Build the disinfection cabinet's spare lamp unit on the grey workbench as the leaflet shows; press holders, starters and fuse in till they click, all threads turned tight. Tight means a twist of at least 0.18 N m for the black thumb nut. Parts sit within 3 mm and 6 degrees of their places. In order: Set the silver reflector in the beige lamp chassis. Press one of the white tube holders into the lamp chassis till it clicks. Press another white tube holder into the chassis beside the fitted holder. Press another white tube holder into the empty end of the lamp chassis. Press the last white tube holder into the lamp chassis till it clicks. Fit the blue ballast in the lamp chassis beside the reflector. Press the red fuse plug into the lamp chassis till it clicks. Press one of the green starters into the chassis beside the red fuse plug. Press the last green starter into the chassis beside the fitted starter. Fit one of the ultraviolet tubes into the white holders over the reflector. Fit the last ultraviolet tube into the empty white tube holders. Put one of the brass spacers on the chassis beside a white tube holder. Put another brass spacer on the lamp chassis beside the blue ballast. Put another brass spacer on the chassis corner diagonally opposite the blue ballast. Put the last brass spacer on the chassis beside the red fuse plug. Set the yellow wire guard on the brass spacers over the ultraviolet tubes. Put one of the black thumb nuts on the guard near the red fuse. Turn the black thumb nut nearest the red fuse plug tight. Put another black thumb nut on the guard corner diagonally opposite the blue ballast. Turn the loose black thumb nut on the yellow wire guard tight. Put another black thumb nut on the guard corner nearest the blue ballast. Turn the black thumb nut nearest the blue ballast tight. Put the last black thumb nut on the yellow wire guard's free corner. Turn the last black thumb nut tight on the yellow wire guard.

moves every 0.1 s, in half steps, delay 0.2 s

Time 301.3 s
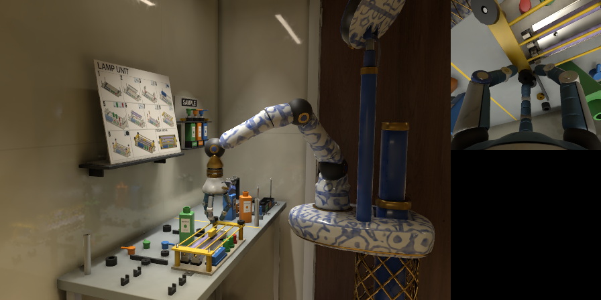C505 R494591564500600501406500466034t500475647i522513646m478513646e569496566

R500498500500386500500
R500498500500386500500
R500498500500386500500e492490525
R500500500500388500500
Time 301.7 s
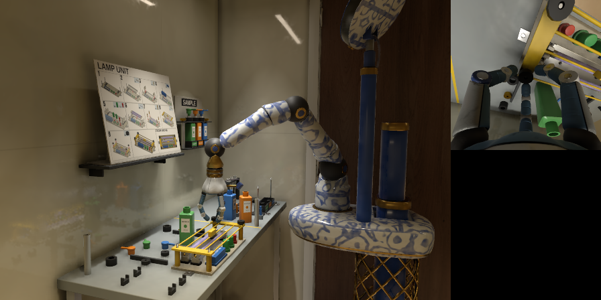C505 R494591564500600501462501408034t500475647i522513646m478513646e567493572

R500500500500388500500
R501498501500386500500
R501498501500386500500e492494523
R500500500500394500500
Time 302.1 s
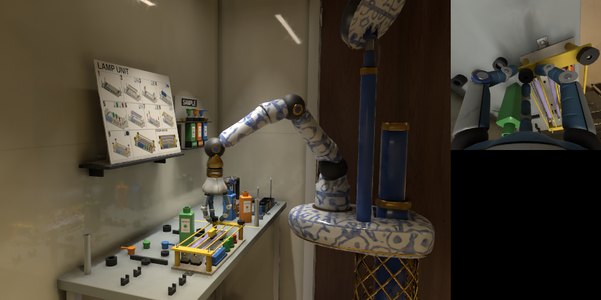C505 R494591564500600501542501409034t500475647i522513646m478513646e565491578

R500500500500434500500
R500498500500474500500
hold
R500500500
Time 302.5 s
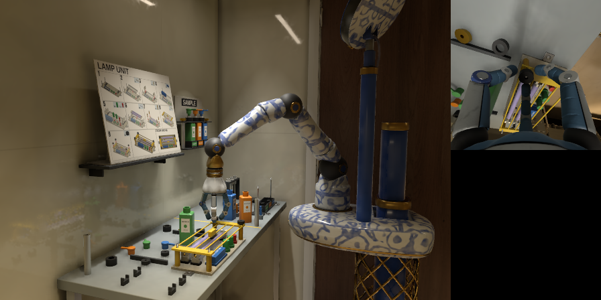C505 R494591564500600501586500449034t500475647i522513646m478513646e564490583

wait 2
Rt500505500i496498500m503498500
hold
Rt500505500
Rt500505500i496498500m503498500
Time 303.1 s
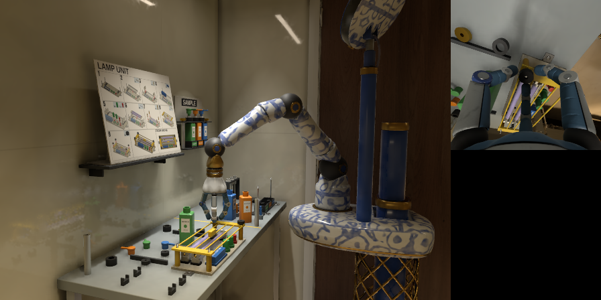C505 R494591564500600501586500450031t500477647i521512646m479512646e564490583

Rt500501500i496498500m503498500
Ri496498500m503498500
Ri501500500m503498500
Rt500502499i498499499m501500500
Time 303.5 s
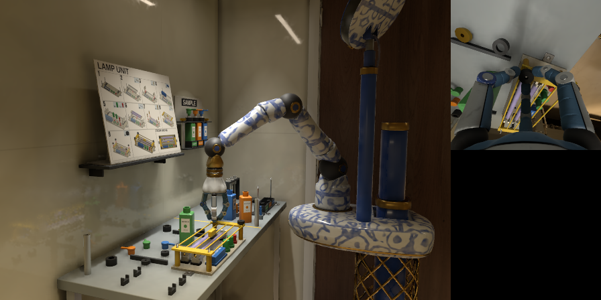C505 R494591564500600501586500450024t500480647i517510647m483510646e564490583

Rt500508497i492495496m507497497
Rt500512495i486492493m512494494
R500500500499524499500m511493494
R500500500500570500500
R500500500500602500500e510504473
R501500499500614500500i486493493m511492494
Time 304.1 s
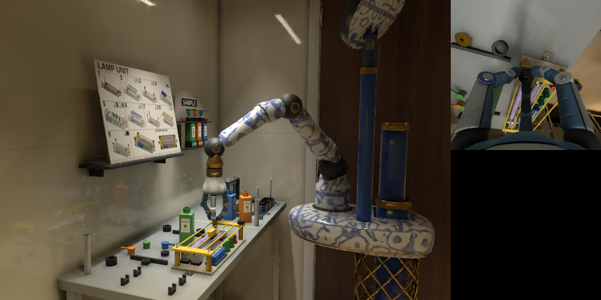C505 R494591564501600501579500439021t500482646i516509646m484510646e564490582

R501500499500614500500t500512495i484493492m513491493
R501500499500614500500t500513494i482492491m514490492
R500500500500614500500t500514493i481492490m515490491e510512467
R499500499500614500500
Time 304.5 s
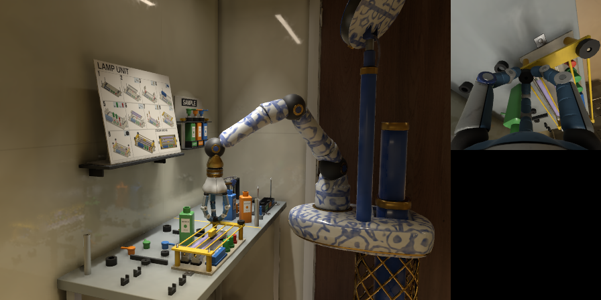C505 R494591564500600501509501400020t500482646i516508646m484509646e566491577

R499500499500614500500
R500500500500614500500
R500500500501614499500e508518466
R500502500501614499500
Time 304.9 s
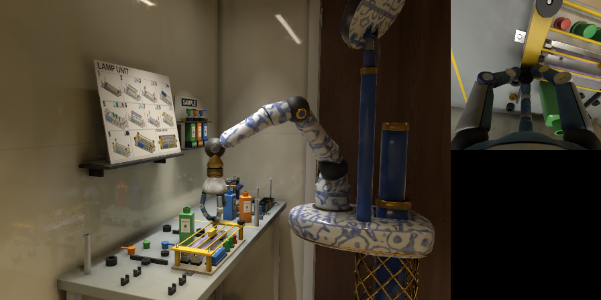C505 R495591564500600501433501426020t500482646i516508646m484509646e568493571

R499502499500614500500
R499502501500614500500e507520470
R499502501500614500500
R499502501501614499500
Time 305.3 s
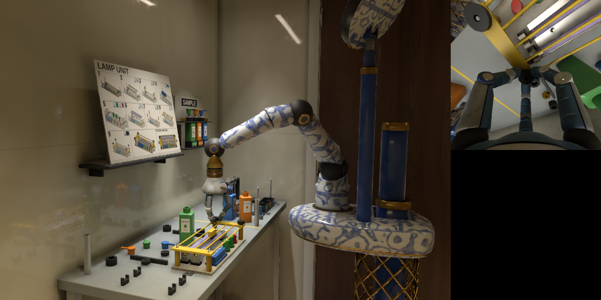C505 R495591564500600501400500499020t500482646i516509646m484509646e569496565

R499502501501616499500i482493491m516490491
R499502501503614500500e507526470
R501502501501614501500
R500502503500614500500e506528472
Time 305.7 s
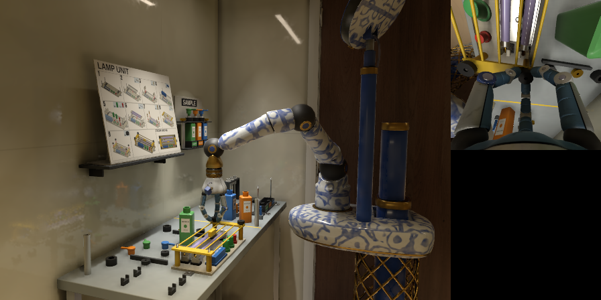C505 R494591564501600501433500574020t500482646i515509646m484509646e570501559

R500502503500616500500
R501502501501614499500
R501502501501614499500
R501502501501614499500e503530477
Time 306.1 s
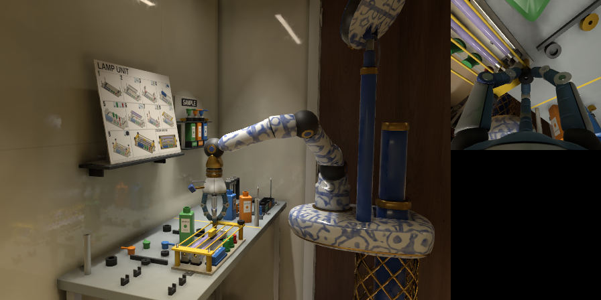C505 R494591564500600501509499600020t500482646i515509646m484509646e572506553

R501502501501616499500
R501504501500616500500
R501504501500614500500e503528480
R501502501501614499500
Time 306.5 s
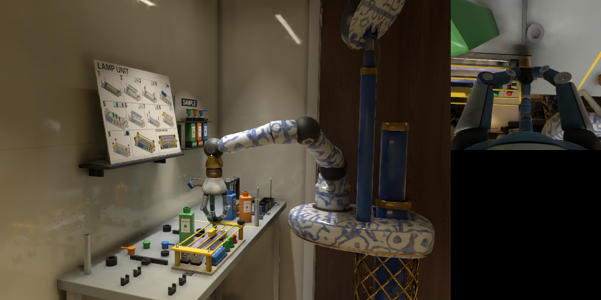C505 R494591564501600501580499560020t500483646i515509646m484509646e572512549

R501504501501590499500
R501504501500546500500
hold
hold
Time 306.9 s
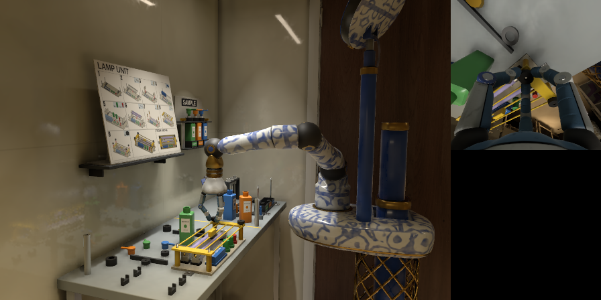C505 R494591564500600501600500494020t500483646i515509646m484509646e573516546

R500502500501504499500t500510496i486495493m512492493
Rt500503499i495498498m504497498
R501502499499492499500t500499500i501500500m499500500
R501502499499472499500t500499500i501500500m499500500
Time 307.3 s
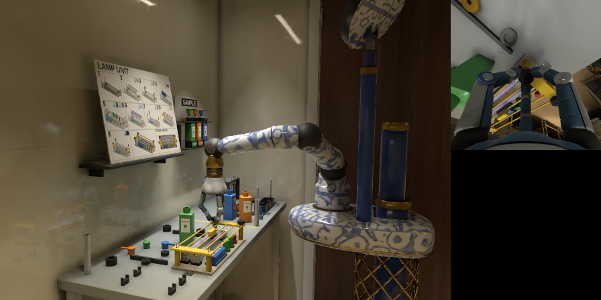C505 R494591564500600501600500490020t500482646i515509646m484509646e573517546

R501504501500436500500t500498500i501501500m499501500e500492506
R501502501500402500500t500498500i502501500m498502500
R500500500500384500500t500496500i503502500m497503500
R499498501499382501500m497503500e497474517
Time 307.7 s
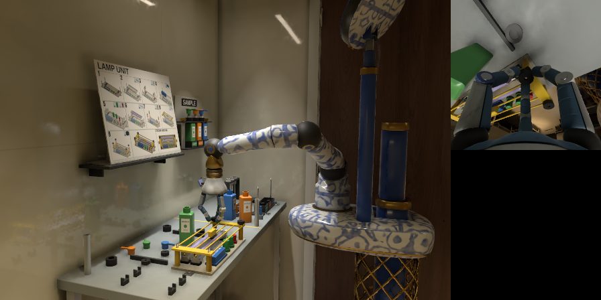C505 R494592564500600501598499522025t500480647i517510646m482509646e573516546

R500498500499382501500i502501500m498501500
R501500499500382500500i502501500
R500500500500380500500t500499500e496474521
R500498500499380501500m500501501
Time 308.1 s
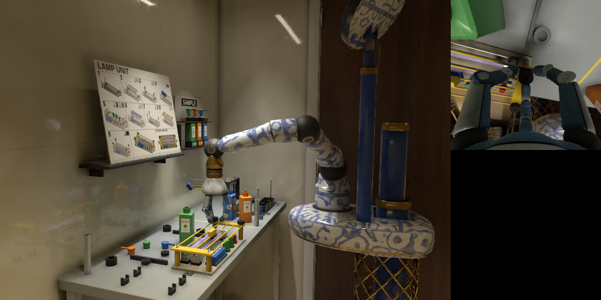C505 R494592564500600501548499588032t500476647i520512646m479512646e572510550

R500498500499382501500
R500498503500382500500e494476523
R500498500500382500500
R501498499499380499500
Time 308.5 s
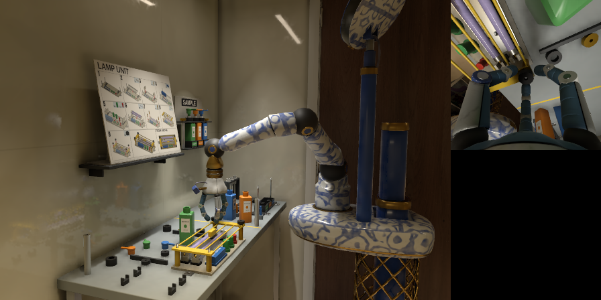C505 R494592564500600501464499593033t500475647i521513646m479513647e572504555

R500500500499382499500e493480527
R499500501499382501500m499500500
R500498500499382501500
R501498501500382500500e494482528
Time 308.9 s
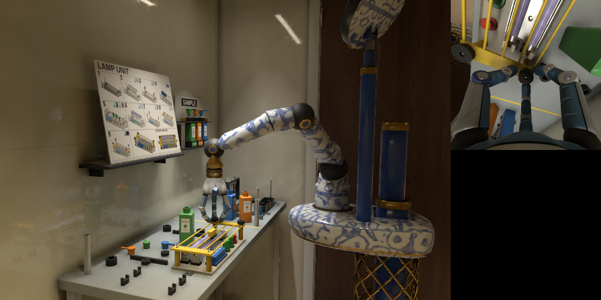C505 R494592564501600501406500533033t500475647i521513646m479513647e570500560

R500498500500382500500
R499500499500382500500
R500498500500380500500
R500498500500382500500e493486527
